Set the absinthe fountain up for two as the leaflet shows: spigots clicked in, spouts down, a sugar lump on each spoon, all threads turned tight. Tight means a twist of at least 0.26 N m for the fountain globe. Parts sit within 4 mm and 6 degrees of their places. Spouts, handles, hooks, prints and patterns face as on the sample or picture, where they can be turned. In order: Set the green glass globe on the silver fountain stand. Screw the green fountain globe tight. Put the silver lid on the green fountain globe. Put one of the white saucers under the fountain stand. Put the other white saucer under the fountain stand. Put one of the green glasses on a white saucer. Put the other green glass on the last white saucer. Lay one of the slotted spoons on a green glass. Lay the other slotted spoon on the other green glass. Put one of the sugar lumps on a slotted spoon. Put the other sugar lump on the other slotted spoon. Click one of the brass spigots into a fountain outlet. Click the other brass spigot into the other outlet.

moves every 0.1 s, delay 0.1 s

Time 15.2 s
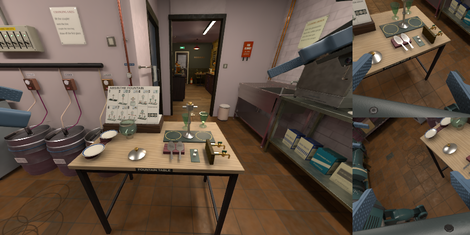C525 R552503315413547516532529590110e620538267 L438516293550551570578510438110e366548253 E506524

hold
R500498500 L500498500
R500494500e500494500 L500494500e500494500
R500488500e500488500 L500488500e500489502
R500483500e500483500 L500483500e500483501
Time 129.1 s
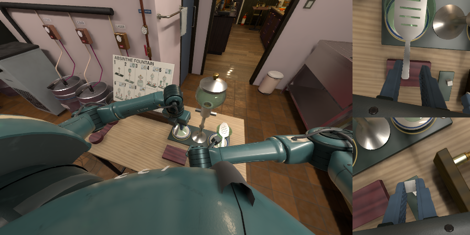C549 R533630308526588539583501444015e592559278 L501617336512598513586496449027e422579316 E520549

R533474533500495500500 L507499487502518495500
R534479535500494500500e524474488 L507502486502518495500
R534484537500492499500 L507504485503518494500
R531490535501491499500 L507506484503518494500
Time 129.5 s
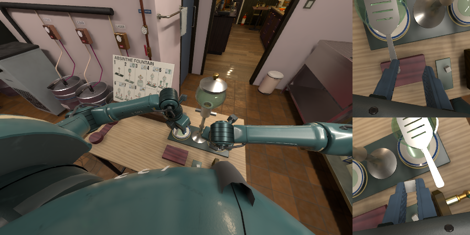C549 R547620323522588541588500452015e603548273 L504618330523596512568492428036e418580314 E520549

R528496531501491499500 L508508482503518495500
R523501525500492499500 L509510481503517496500
R518504518500493500500 L510512481503517496500
R511506511501496500500 L510516480504518495500
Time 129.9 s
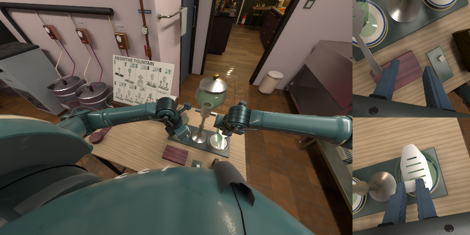C549 R559618335518588544593499463015e608546269 L508622322533594509546492412036e416581312 E520549

R506506505501498500500 L511519478504518495500
R502504502 L511524477503518496500
L513528478503518496500
L514530479503516496500
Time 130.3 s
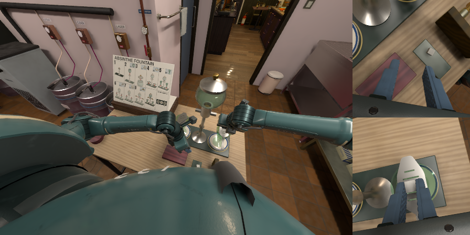C549 R562620338516588545594500466015e608547269 L513631313541591503519495402036e416586308 E520549

L514530482503514496500
L512527485503512497500
L510523488502509498500
L508517492501506499500
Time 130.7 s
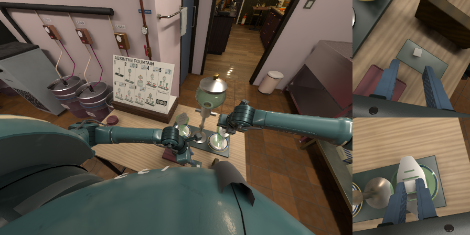C549 R561620338516588545594500466015e608547269 L519644305545589498499499400036e419591305 E520549

L505511496501503499500
L502506498
L501502499500500500500
hold
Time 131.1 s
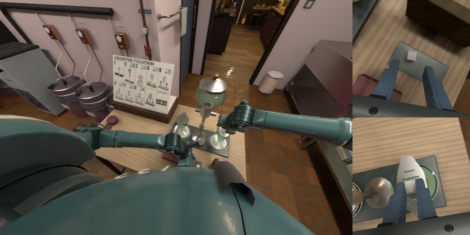C549 R561620338516588545594500466015e608547269 L520648304546589498494500400036e421592305 E520549

hold
R500502500 L501503501
R500505500 L503507501
R500507500e498500502 L506512500
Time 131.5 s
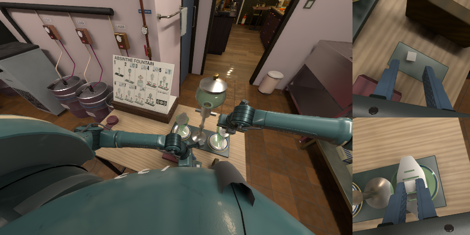C549 R561621338516588545594500466015e608547269 L521649304546589498494500400036e421592305 E520549

R500508500 L509515499
R500506500500499500500 L509516499
R500503500499499500517 L508515500
R500501500 L505511500
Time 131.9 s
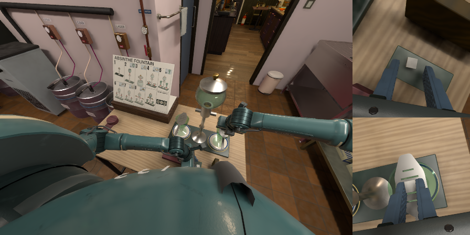C549 R562624338516588545594500467015e607548269 L524656304546589497494500400036e426596303 E520549

L503506500
hold
hold
L500500500500500500478
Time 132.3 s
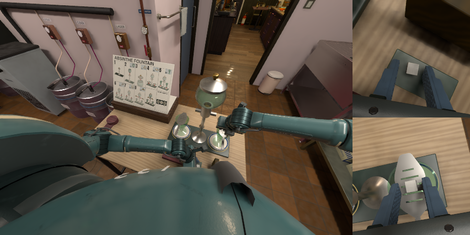C549 R561624338516588544594499467032e607548269 L526658304546589497494500400036e427596303 E520549

hold
hold
hold
hold
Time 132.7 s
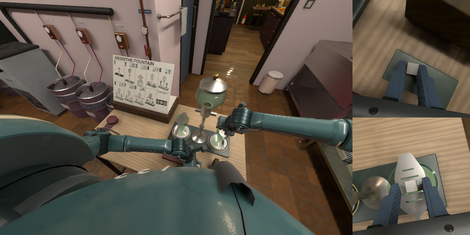C549 R561624338516588544594499467032e607548269 L526658304546589497494500400015e427596303 E520549

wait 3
R500498499 L500497500
R499496498 L499494501500499500500
R499492496 L497488503500498500500
R498490495 L495482506500496500500
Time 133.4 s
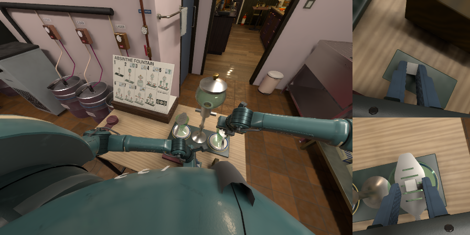C549 R561623337516588544594499467032e608548269 L526657304546589498495500400015e426596303 E520549

R498488493499498501500 L493476511500493500500
R497488492498496502500 L490472516500490500500
R498488492498494503500 L487469521500486500500
R498490491496491504500 L486467525500484500500e486487507
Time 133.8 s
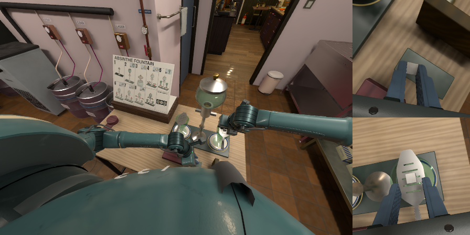C549 R560618334514589544595500470032e610545267 L522647308546589502505500400015e422593304 E520549

R498493490495488505500 L485467528500483500500
R498495490495487507508 L485468530500482500500
R498497490496485508500 L487470531500481500500
R499499490497484508500 L488472531500481500500
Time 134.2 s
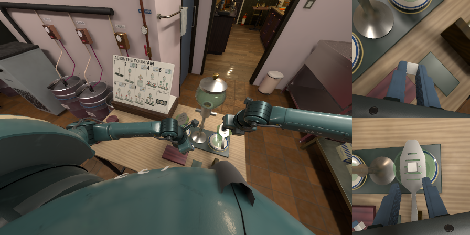C549 R559615330500592539599507486034e615542262 L516632320544588514531500405015e417588307 E520549

R500501489498483508500 L489475532500481500500
R500501488499483508500 L490477531500481500500
R500501487500483508500e511500482 L491480530500481500500
R501502486501483508500 L492483529500481500500
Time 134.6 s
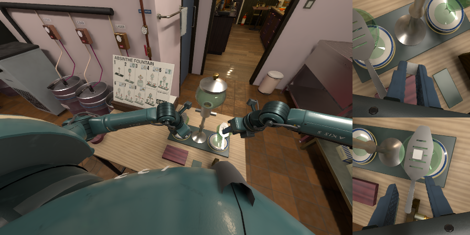C549 R559615325479592533598518510040e620543254 L511620334539588526557500418015e416584310 E520549

R502503485503483507500 L492487528500482500500
R502504483505484507500 L493490526500482500500
R502504481506484507500 L495495524500481501500
R503505480506483506500 L497500522500482501500
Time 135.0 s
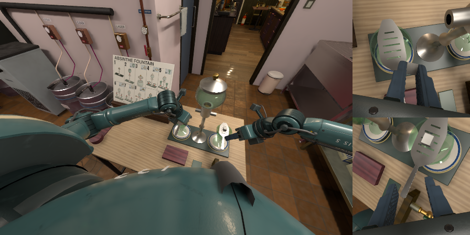C549 R560616317459587529588529538040e626546242 L507614347529588537580499440015e421583313 E520549

R504507478508483505500 L497504520501483500500
R504509476509484504500 L497508516501485500500
R504511473510484503500 L499510511500489501500
R504513471510484502500 L500510508500492501500
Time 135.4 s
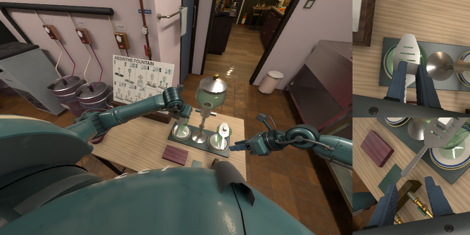C549 R561619309447581527575529559040e628549234 L506616354519588543591500459015e425585313 E520549

R503516469510485501500 L500509505500495500500
R502519468511485500500 L500507503500497500500
R500523465511484499500
R500526464510485498500 L500501500
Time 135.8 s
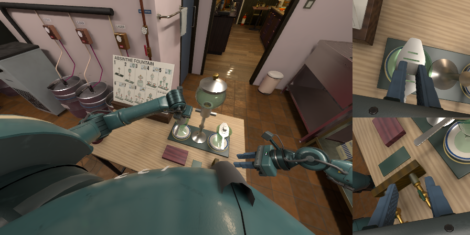C549 R563628293439575526556518581040e630554219 L506620357515589544595500468015e427586313 E520549

R498527466509486497500
R497526470508488497500
R497524476506490497500
R497520481505492498500
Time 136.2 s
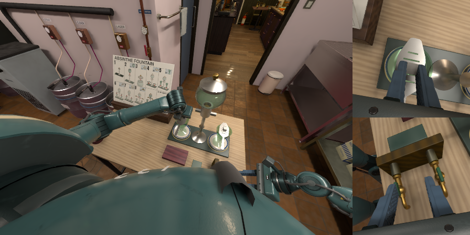C549 R562638280437574524541506591040e629556214 L506620357515589544595500468015e427586313 E520549

R496514488503495499500
R497509493502497499500
R498505498
hold
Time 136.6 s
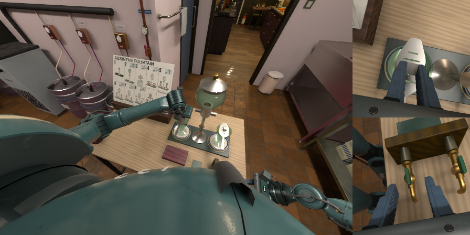C549 R560645274437575522533500594040e629558212 L506620357515589544595500468015e427586313 E520549

R500500500
hold
R500500500
R498502501 L500502500
R495506502e500501509 L500505500
R491510502e499504513 L500507500
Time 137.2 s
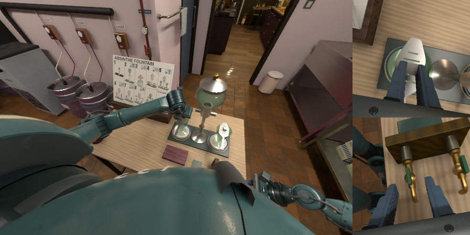C549 R560645274437575522533500594040e629559213 L506620357515589544595500468015e427586313 E520549

R489513504e497509513 L500508500
R488514504 L500506500
R489513504 L500503500500500500517
R493509502 L500502500
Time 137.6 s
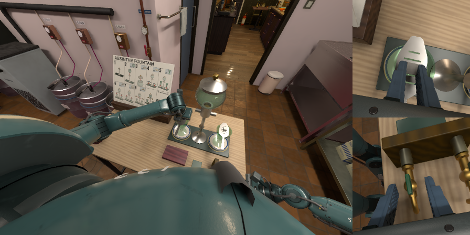C549 R555652276437575522533500594040e627563220 L506623357515588544595500468015e427587312 E520549

R496505501
hold
hold
R500500500500500500467
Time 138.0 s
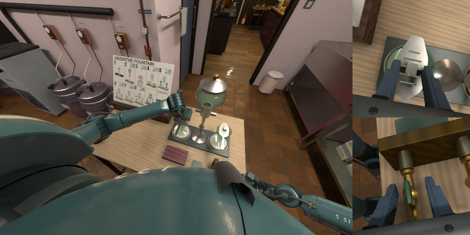C549 R553654277437575522533500594040e626564221 L506624357515589544595501468032e427587312 E520549

hold
hold
hold
hold
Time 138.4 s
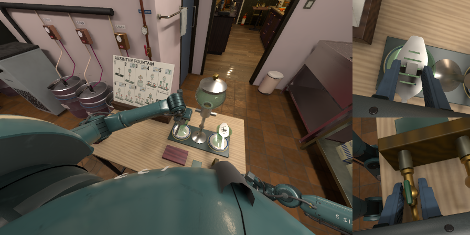C549 R553654277437575522533500594018e626564221 L506624357515589544595501468032e427587312 E520549

hold
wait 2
R501500499 L500498499
R504500499 L499495497
R508500497 L498491495
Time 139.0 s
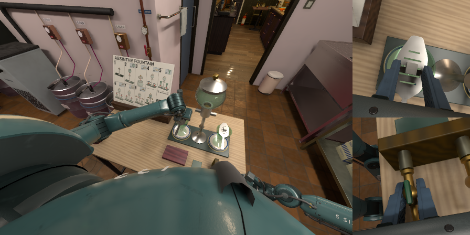C549 R553654276437575522533500594016e627564220 L506623357515589544595500468032e427587312 E520549

R510499496 L496489494
R512497496 L490486492
R514494496 L483484490499500500500
R514487500 L475484488498500501500
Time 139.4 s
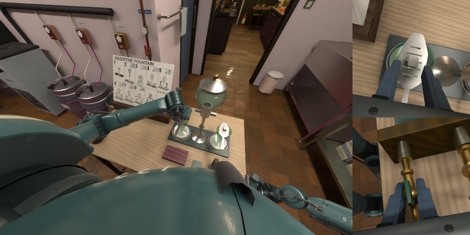C549 R557653275437575522533500594016e627563218 L503618354515588544595501468032e424586312 E520549

R513479506 L466486488498500501540
R511471515499500499500 L457488488497501501540
R508466523 L452488488496501501540
R505464532500500498500 L449488487496500502540
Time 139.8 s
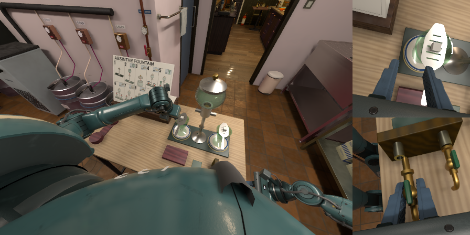C549 R564642279438575522533500594016e629557214 L486611348514590541594500467045e405579307 E520549

R504464538 L449489487496500502540
R502466542500500499500 L450490488496501501540
R501469544500500499500e498493531 L452490488496501501540
R499472546500500498500 L459491490497500501533
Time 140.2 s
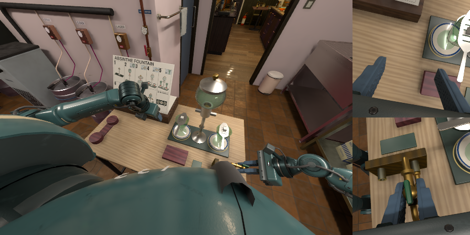C549 R565627296439576522533500594016e629554224 L464606343513593535594500466081e385562296 E520549

R498474547500500498500 L467493492498500501500
R496476548499500498500 L476495494498500501500
R495478549 L485497497
R492479548500500499500 L493499499
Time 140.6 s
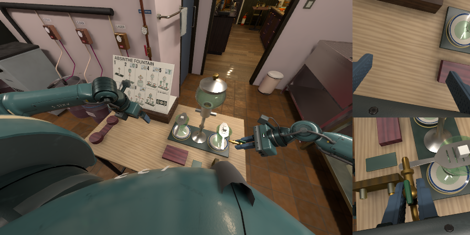C549 R564617314441578521533500594016e626552237 L452603339512594533594500466110e378548290 E520549

R490481545500500498500
R488484538 L499500500
R487489529
R489493518
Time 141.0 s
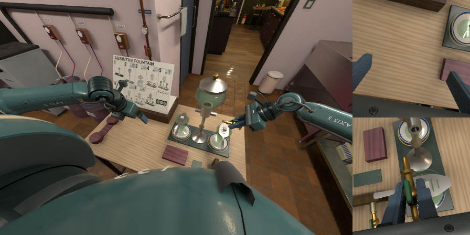C549 R560609334443580520533500594016e619551254 L450603339512594532594500466110e377545288 E520549

R492497509500500499500
R496499504
hold
hold
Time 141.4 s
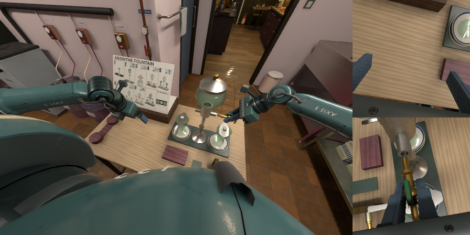C549 R556607339444580520533500594016e616550259 L450603339511594533594500466110e377545288 E520549

R500499500
R499499500
R498499500500500501500
R498500501
R497500502
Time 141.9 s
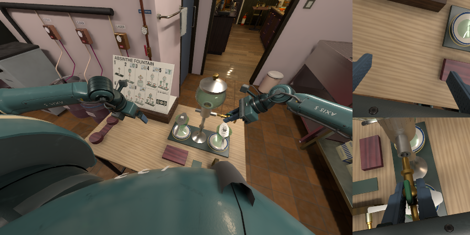C549 R556607339443580520533500594016e615550259 L450603339511594533594500466110e377545288 E520549

R494500502
R493500502
R494500502
R496499501e498496504
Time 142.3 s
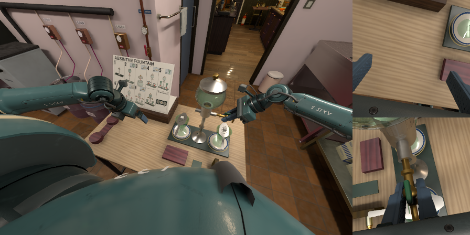C549 R554607340443580520533500594016e615551261 L450603339511594533594500466110e377545288 E520549

R497499501
hold
hold
hold
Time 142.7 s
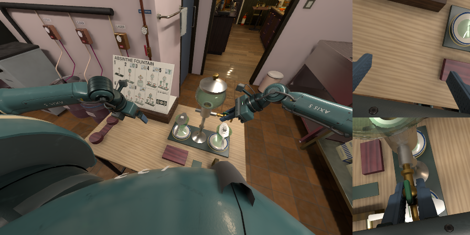C549 R552607341443580520533500594016e614549262 L450603339511594533594500466110e377545288 E520549

R499500500
R497500501
R494500502
R491500503
R489500504500501500500
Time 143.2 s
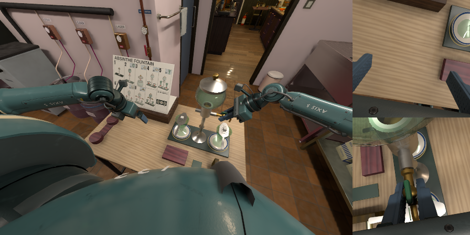C549 R550607341443580520533500594016e613549263 L450603339511594533594500466110e377545288 E520549

R485499505
R481499506
R478499507
R478499506
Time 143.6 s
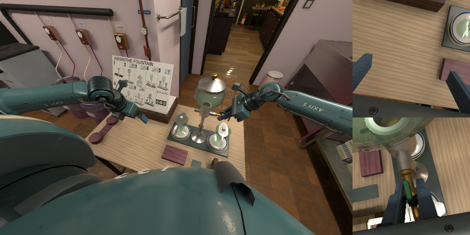C549 R549607342444580521535500594017e611549264 L450603339511594533594501466110e376545289 E520549

R479499506
R482499505
R485499504
R491499502
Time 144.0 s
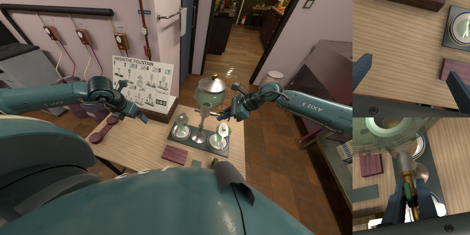C549 R549607342445581520535500594016e611549265 L450603339511594533594501466110e376545289 E520549

R497499500
R500499499
R502499498
hold
